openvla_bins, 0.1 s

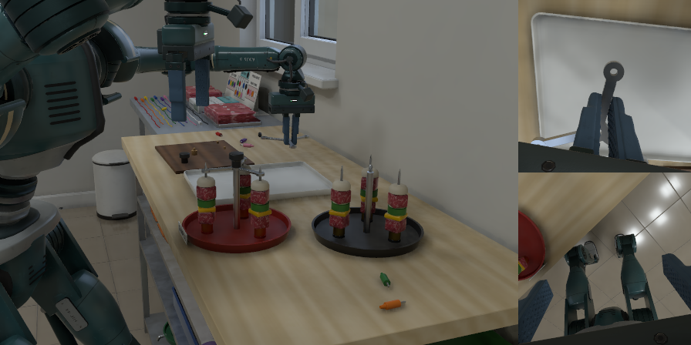R -103 -102 882, -1 95 30, -19 29 -94, 110. L 80 -85 1493, -2 95 31, -99 4 -16, 9. Base. Camera 499, 0 -95 -30

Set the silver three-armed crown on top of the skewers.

128 128 128 128 128 128 255 135 128 110 128 150 135 0 128 128 128
